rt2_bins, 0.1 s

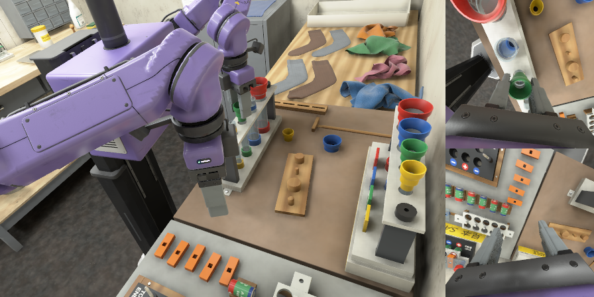R 411 -314 236, 0 0 -100, -38 93 0, 67. L 349 13 176, 0 1 -100, 79 -61 -1, 36. Base. Camera 579 -599 583, -35 70 -63, 93 32 -16

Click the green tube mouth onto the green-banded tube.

0 128 128 128 128 128 128 73 128 128 128 128 128 128 128 128 128 128
